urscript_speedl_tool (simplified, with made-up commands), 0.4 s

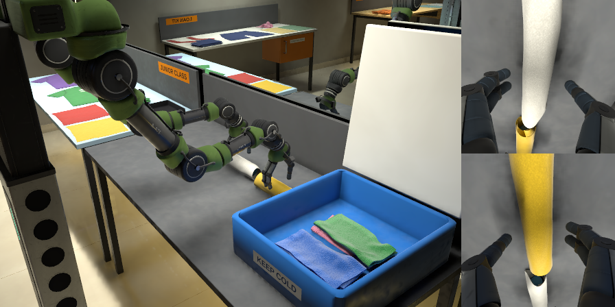R 154 772 1397, -1 100 0, -82 -1 -58, 87, tips 0 -52 146, 12 52 147, -12 51 147. L 8 771 1645, -1 100 0, 82 1 58, 87, tips 0 53 145, 12 -52 147, -12 -51 147. Base. Camera 1644, -2 42 91, 100 4 0

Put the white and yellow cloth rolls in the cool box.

right: speedl(in_tool([0.000, -0.002, 0.067, 0.00, 0.00, 0.00]), a=5)
right: rq_move(78)
right: set_thumb([0.000, 0.000, 0.000])
right: set_index([0.000, 0.000, 0.000])
right: set_middle([0.000, 0.000, 0.000])
left: speedl(in_tool([0.000, 0.001, 0.069, 0.00, 0.00, 0.00]), a=5)
left: rq_move(78)
left: set_thumb([0.000, 0.000, 0.000])
left: set_index([0.000, 0.000, 0.000])
left: set_middle([0.000, 0.000, 0.000])
set_base([0.000, 0.000, 0.000])
